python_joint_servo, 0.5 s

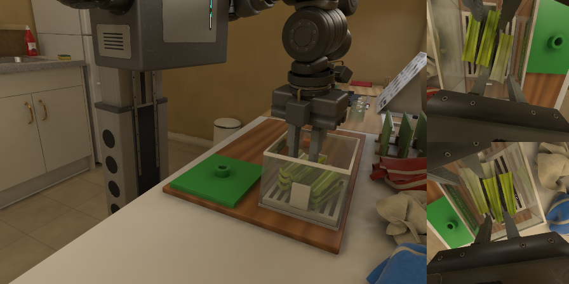R joints 101 24 -111 108 -63 5 91, 499 -137 117, 1 14 -99, 99 -13 0, 27. L joints 100 -1 -112 95 -59 8 93, 474 -37 106, -1 -14 -99, -100 7 0, 40. Torso joints 730. Base. Camera 631 -616 318, -53 77 -35, 82 57 3
right.servo_j([1.761, 0.421, -1.938, 1.881, -1.104, 0.082, 1.583])
right.gripper.move(0.027)
left.servo_j([1.752, -0.026, -1.948, 1.656, -1.035, 0.141, 1.625])
left.gripper.move(0.040)
torso.move(0.730)
base.move(0.000, 0.000, 0.000)

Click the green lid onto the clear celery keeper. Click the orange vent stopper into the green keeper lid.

right.servo_j([1.886, 0.423, -1.897, 2.046, -1.162, 0.152, 1.702])
left.servo_j([1.876, 0.098, -1.873, 1.835, -1.117, 0.211, 1.716])
